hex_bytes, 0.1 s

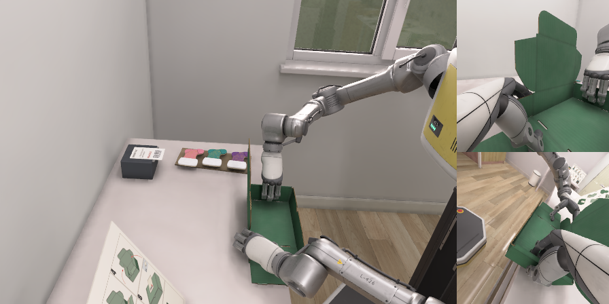R 193 763 977, 1 98 18, -7 18 -98, 4, tips 18 47 132, 26 66 134, 7 68 134, -11 68 131. L 129 772 748, 1 69 72, 90 31 -32, 60, tips 13 -15 129, 25 -92 135, 6 -92 135, -11 -92 131. Base. Camera 1598, 3 53 85, 100 -6 0

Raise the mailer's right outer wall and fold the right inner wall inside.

800800800800800800FFF80078184E80A85782E80B82380780182680A800800800800800800477800800800800800800800800800800800800800800800
